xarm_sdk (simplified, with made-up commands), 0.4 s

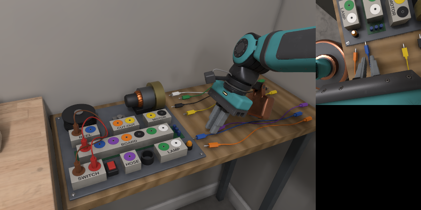R 538 141 26, -9 36 -93, 97 24 0, 12. Camera 52 408 461, 80 -18 -57, -18 -98 5
arm.set_servo_cartesian([538.1, 141.3, 26.0, -179.7, -21.8, 103.7])
arm.set_gripper_position(90)

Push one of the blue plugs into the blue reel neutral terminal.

arm.set_servo_cartesian([537.1, 145.7, 47.8, -179.9, -29.6, 104.0])
arm.set_gripper_position(182)
